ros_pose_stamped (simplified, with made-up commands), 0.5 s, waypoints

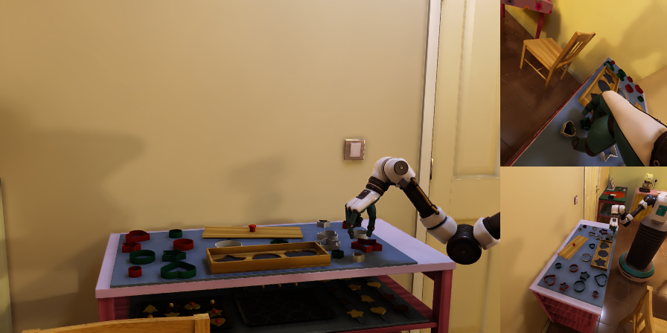R 564 -250 95, 0 0 -100, 79 61 0, 29, tips 15 16 124, 15 77 125, 6 43 75, -10 40 66, -22 39 60. Base. Camera 529 1210 532, 25 -95 -16, -97 -26 0
pose: {position: {x: 0.5635, y: -0.2502, z: 0.0955}, orientation: {x: 0.441, y: 0.897, z: 0.001, w: 0.001}}
gripper: {position: 0.0290}
thumb: {thumb_x: 0.0149, thumb_y: 0.0162, thumb_z: 0.1245}
index: {index_x: 0.0151, index_y: 0.0771, index_z: 0.1253}
middle: {middle_x: 0.0060, middle_y: 0.0434, middle_z: 0.0746}
ring: {ring_x: -0.0099, ring_y: 0.0400, ring_z: 0.0658}
little: {little_x: -0.0215, little_y: 0.0392, little_z: 0.0596}
base: {forward: 0.0000, left: 0.0000, turn_left: 0.000}

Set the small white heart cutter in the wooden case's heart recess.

pose: {position: {x: 0.5668, y: -0.2465, z: 0.0173}, orientation: {x: 0.401, y: 0.916, z: 0.000, w: 0.000}}
gripper: {position: 0.0288}
thumb: {thumb_x: 0.0148, thumb_y: 0.0160, thumb_z: 0.1245}
index: {index_x: 0.0149, index_y: 0.0773, index_z: 0.1253}
middle: {middle_x: 0.0060, middle_y: 0.0439, middle_z: 0.0744}
ring: {ring_x: -0.0107, ring_y: 0.0401, ring_z: 0.0659}
little: {little_x: -0.0205, little_y: 0.0392, little_z: 0.0597}
base: {forward: -0.0001, left: 0.0000, turn_left: 0.001}
